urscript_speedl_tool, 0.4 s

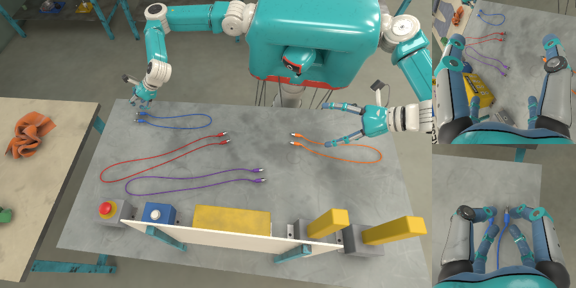R -375 764 633, -63 78 1, 56 45 70, 29, tips 0 -23 122, 20 0 121, 0 20 121, -20 0 121. L 295 585 375, -73 59 33, 44 3 90, 126, tips 0 73 123, 73 0 123, 0 -73 123, -73 0 123. Base. Camera 860, -6 87 48, 100 7 0

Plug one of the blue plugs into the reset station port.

speedl(in_tool([-0.009, 0.008, 0.070, -0.06, 0.03, 0.06]), a=5) # right
rq_move(183) # right
set_thumb([0.000, 0.000, 0.000]) # right
set_index([0.000, 0.000, 0.000]) # right
set_middle([0.000, 0.000, 0.000]) # right
set_ring([0.000, 0.000, 0.000]) # right
speedl(in_tool([0.000, 0.000, 0.000, 0.00, 0.00, 0.00]), a=5) # left
rq_move(0) # left
set_thumb([0.000, 0.000, 0.000]) # left
set_index([0.000, 0.000, 0.000]) # left
set_middle([0.000, 0.000, 0.000]) # left
set_ring([0.000, 0.000, 0.000]) # left
set_base([0.000, 0.000, 0.000])
